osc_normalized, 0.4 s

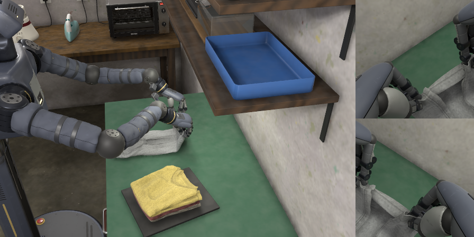R 672 -30 900, 7 25 -97, 99 11 10, 0, tips 11 41 124, 18 52 126, 3 53 125, -12 47 122, -28 49 109. L 680 93 899, 4 -26 -97, -97 23 -10, 0, tips 12 -39 125, 17 -52 126, 4 -54 125, -13 -47 122, -28 -49 109. Base. Camera 387 -1309 1856, 17 81 -56, 98 -22 -2

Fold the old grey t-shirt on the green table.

[-0.222, 0.013, 0.113, -0.014, -0.065, -0.005, 1.00, 0.000, 0.000, 0.000, 0.000, 0.000, 0.000, 0.000, 0.000, 0.000, 0.000, 0.000, 0.000, 0.000, 0.000, 0.000, -0.223, 0.017, 0.109, -0.012, -0.063, 0.005, 1.00, 0.000, 0.000, 0.000, 0.000, 0.000, 0.000, 0.000, 0.000, 0.000, 0.000, 0.000, 0.000, 0.000, 0.000, 0.000, 0.000, 0.000, 0.000]
